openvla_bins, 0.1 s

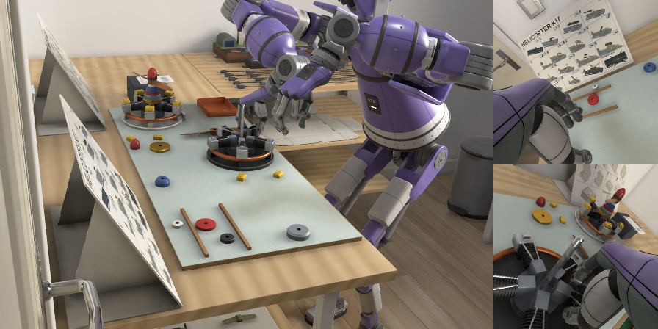R 11 -92 1612, -7 91 41, -84 -27 47, 20, tips 15 28 124, 24 63 125, 6 63 125, -10 42 56. L 100 -87 1281, -6 90 43, 79 -22 57, 40, tips 15 -19 124, 24 -74 125, 6 -74 125, -10 -40 66. Base. Camera 675, 6 -90 -43

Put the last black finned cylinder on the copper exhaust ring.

128 130 129 128 128 128 15 128 128 128 128 128 128 128 128 128 128 128 128 128 128 128 128 128 128 107 128 128 128 128 128 128 128 128 128 128 128 128 128 128 128
